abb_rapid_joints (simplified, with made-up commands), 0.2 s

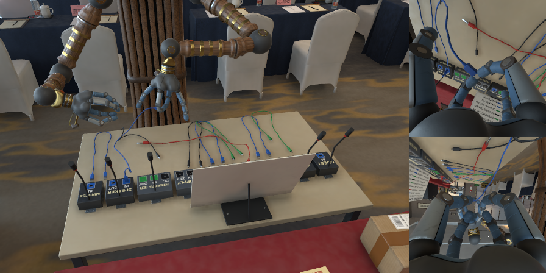R joints 84 36 -80 104 102 -96 -125, 532 -221 221, -10 90 -43, -80 18 57, 38, tips 0 -29 179, 29 0 179, 0 29 179, -29 0 178. L joints 37 71 -99 126 58 -81 63, 546 -10 206, 20 -21 -96, -87 42 -28, 5, tips 0 12 160, 116 0 177, -1 -13 160, -115 0 177. Torso joints 385. Base. Camera 1773 -47 965, -79 15 -60, 19 98 0
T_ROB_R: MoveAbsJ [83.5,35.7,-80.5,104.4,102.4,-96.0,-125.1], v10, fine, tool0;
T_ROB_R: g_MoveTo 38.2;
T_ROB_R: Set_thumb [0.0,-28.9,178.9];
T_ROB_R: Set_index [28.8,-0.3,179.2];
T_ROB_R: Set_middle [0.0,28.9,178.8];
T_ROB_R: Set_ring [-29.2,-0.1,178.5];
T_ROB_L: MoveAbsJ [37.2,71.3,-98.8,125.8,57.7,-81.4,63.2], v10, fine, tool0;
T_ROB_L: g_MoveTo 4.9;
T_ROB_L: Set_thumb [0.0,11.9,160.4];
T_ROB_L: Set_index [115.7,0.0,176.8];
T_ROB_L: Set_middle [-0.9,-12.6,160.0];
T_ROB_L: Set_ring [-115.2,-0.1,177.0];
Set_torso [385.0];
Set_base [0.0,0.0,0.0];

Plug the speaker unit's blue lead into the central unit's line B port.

T_ROB_R: Set_thumb [0.0,-29.1,178.7];
T_ROB_R: Set_index [29.4,-0.1,178.8];
T_ROB_R: Set_middle [0.0,29.3,178.7];
T_ROB_R: Set_ring [-29.3,-0.2,178.4];
T_ROB_L: MoveAbsJ [41.5,67.9,-97.9,124.7,61.9,-78.3,62.1], v100, fine, tool0;
T_ROB_L: g_MoveTo 0.0;
T_ROB_L: Set_thumb [0.0,-2.4,148.5];
T_ROB_L: Set_index [115.4,0.0,177.0];
T_ROB_L: Set_middle [-0.3,9.3,142.0];
T_ROB_L: Set_ring [-115.4,-0.1,177.5];
Set_base [0.0,-0.1,0.0];
